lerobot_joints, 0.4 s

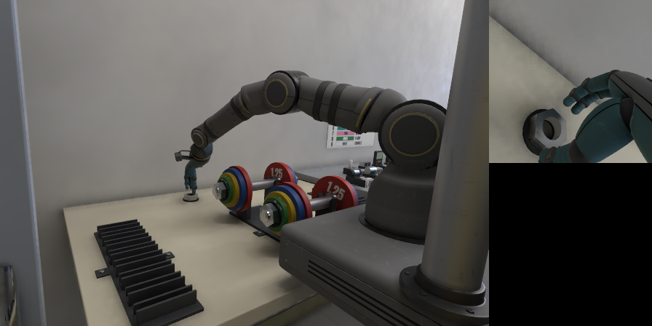R joints -16 68 -7 51 -17 29 38, 697 109 41, 0 0 -100, 98 -18 0, 52, tips 13 7 104, 20 72 105, 6 72 105. Torso joints 576. Base. Camera -157 498 301, 80 -57 -18, -57 -82 4
{"j1.pos": -15.7, "j2.pos": 67.6, "j3.pos": -7.4, "j4.pos": 50.8, "j5.pos": -16.9, "j6.pos": 29.1, "j7.pos": 38.0, "grip.pos": 65, "thumb_x.pos": 12.7, "thumb_y.pos": 6.8, "thumb_z.pos": 104.3, "index_x.pos": 20.1, "index_y.pos": 71.5, "index_z.pos": 105.3, "middle_x.pos": 5.7, "middle_y.pos": 71.6, "middle_z.pos": 105.1, "t1.pos": 576.3, "forward.pos": 0.0, "left.pos": 0.0, "turn_left.pos": 0.0}

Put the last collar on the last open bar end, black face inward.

{"j1.pos": -15.3, "j2.pos": 72.6, "j3.pos": -7.4, "j4.pos": 46.7, "j5.pos": -16.8, "j6.pos": 28.1, "j7.pos": 38.1, "grip.pos": 64, "thumb_x.pos": 12.7, "thumb_y.pos": 7.0, "thumb_z.pos": 104.3, "index_x.pos": 20.0, "index_y.pos": 72.2, "index_z.pos": 105.3, "middle_x.pos": 5.7, "middle_y.pos": 71.5, "middle_z.pos": 105.1, "t1.pos": 576.4, "forward.pos": 0.0, "left.pos": -0.1, "turn_left.pos": 0.0}
